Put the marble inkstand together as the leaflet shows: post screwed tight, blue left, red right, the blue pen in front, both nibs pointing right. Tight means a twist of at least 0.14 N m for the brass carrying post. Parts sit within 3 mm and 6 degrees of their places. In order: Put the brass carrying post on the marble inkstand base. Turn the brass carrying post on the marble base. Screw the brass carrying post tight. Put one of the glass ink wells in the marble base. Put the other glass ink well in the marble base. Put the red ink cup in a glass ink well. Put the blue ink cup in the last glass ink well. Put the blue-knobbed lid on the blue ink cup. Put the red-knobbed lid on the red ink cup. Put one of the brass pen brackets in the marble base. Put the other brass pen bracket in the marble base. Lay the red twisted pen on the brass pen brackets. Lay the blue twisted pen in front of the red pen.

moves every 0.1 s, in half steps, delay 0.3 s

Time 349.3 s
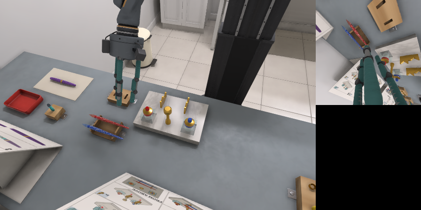C553 R461616344482585451523553582046e489497389

R488528497
R498510498500502500500
hold
hold
hold
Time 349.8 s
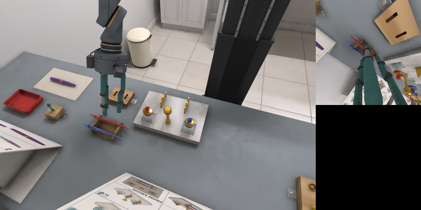C553 R452625343482587453532550580046e486507388

R502500500
R500508496500500500485
R496524486
R495536478
R493536479
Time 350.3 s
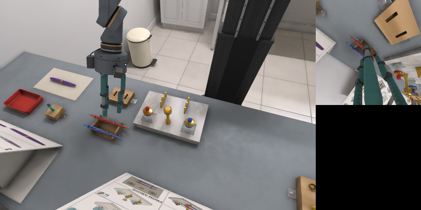C553 R452626342482587453532550580046e486508387

R494528485
R495520491
R495512493500500502482
R498508496
R498502496500500500500
